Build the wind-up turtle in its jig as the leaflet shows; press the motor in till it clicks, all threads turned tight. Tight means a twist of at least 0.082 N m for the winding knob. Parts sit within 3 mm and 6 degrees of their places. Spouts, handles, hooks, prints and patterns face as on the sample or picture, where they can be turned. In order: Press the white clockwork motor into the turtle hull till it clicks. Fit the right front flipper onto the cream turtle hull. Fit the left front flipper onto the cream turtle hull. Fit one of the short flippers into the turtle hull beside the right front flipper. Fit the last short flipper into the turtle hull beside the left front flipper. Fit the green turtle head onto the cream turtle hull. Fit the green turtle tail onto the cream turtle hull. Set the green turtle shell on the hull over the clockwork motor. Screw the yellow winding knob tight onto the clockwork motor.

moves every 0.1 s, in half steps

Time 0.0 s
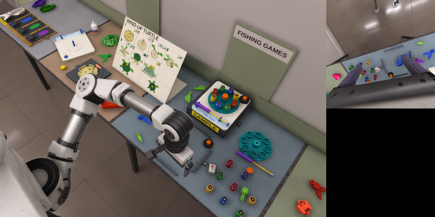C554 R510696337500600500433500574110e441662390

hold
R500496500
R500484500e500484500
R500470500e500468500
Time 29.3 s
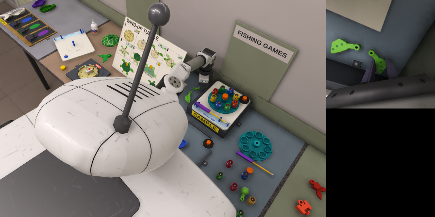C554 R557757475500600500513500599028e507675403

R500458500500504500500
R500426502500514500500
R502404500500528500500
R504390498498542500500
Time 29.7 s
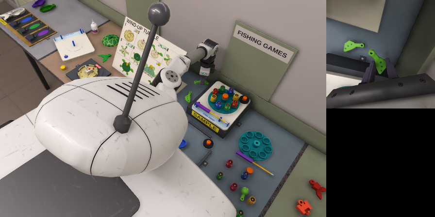C554 R557741475500600501527499596028e504667403

R504384494498548500500
R495382484498546500500
R482390467500540500500
R458422438500528500500
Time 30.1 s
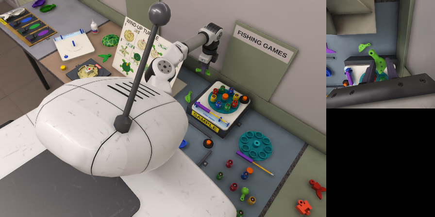C554 R555718470500600501555499583028e498654401

R435462414500516500500
R416498405
R408522410
R407546420496496500500
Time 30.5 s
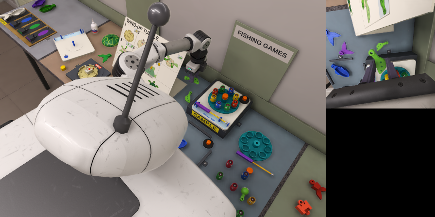C554 R538718452500600501559499581028e473642395

R407560430496492500500
R414564441498492500500e408528468
R425556451500494500500e418534469
R446542463500496500500
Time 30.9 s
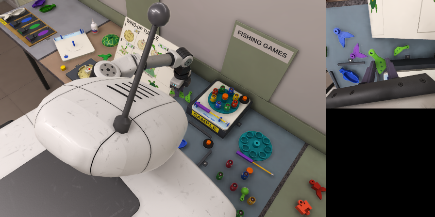C554 R523729441500600501555500583028e454645388

R464526476500496500500
R483514487
hold
R500500500498500500500
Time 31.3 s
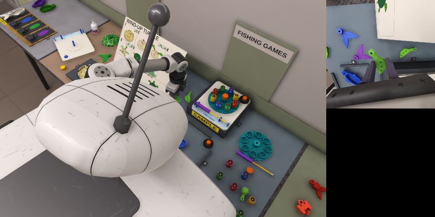C554 R518733438500600500554500584028e450645385

R500500502
hold
R500500500
B499503500
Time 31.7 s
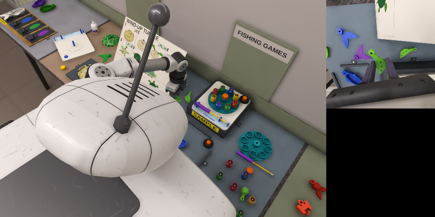C554 R518733438500600500554500584028e450646385

B496507500
B493512500
B491517500
B489522500
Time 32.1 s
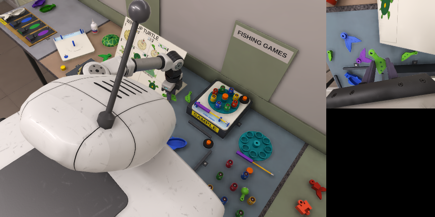C554 R512733440500600500554500584028e445646387

B487527500
B484531500
B482535500
B481537500
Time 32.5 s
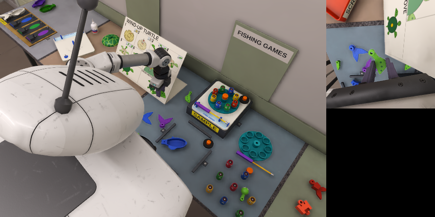C554 R498733445500600500554500584028e432646392

B480540500
B478542500
B477544500
B477545500
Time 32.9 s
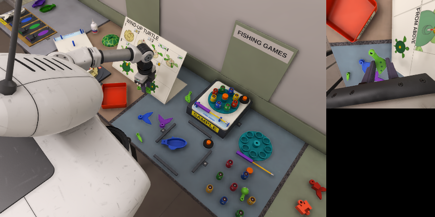C554 R480733452500600500554500584028e414646398

B477546500
B477546500
B477545500
B477543500
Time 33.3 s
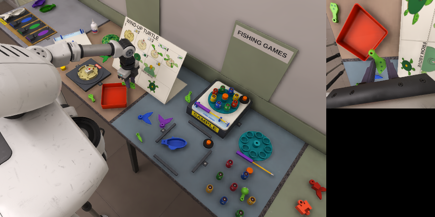C554 R460733459500600500554500584028e395646406

B478541500
B480539500
B482536500
B484532500
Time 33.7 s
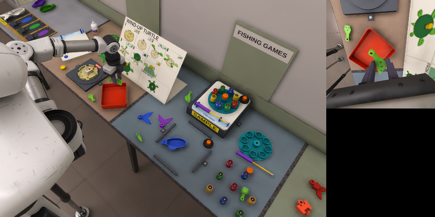C554 R443733465500600500554500584028e377646412

B485528500
B487524500
B490520500
B493515500
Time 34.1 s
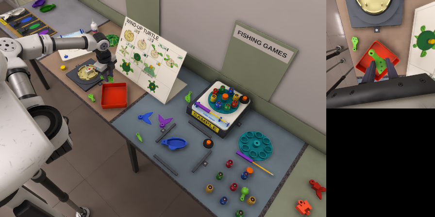C554 R433733469500600500554500584028e366646416

B495510500
hold
hold
hold
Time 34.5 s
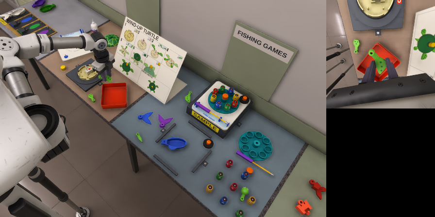C554 R431733470500600500554500584028e364646417

hold
hold
R491502515
R484508533
